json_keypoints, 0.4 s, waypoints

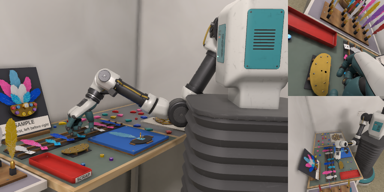R 531 -153 49, -1 0 -100, 79 62 -1, 15, tips 17 26 107, 17 68 108, 6 43 74, -10 40 66, -21 39 59. Base. Camera 280 866 391, 2 -98 -18, -100 -3 4
{"arm": {"points": [532.3, -153.1, 168.9, 517.6, -164.0, 49.0, 545.2, -142.3, 48.8], "thumb": [16.8, 25.6, 106.9], "index": [17.1, 68.1, 107.6], "middle": [6.2, 43.3, 73.8], "ring": [-9.8, 40.1, 65.5], "little": [-21.4, 39.3, 59.5]}, "base": [0.0, 0.0, 0.000]}

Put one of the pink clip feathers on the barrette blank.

{"arm": {"points": [643.5, -114.4, 158.1, 628.6, -123.3, 38.1, 659.0, -105.9, 38.1], "thumb": [16.8, 25.7, 106.8], "index": [17.8, 68.2, 107.5], "middle": [6.2, 44.0, 73.2], "ring": [-9.9, 40.2, 65.2], "little": [-21.3, 39.5, 59.5]}, "base": [0.1, 0.0, 0.000]}
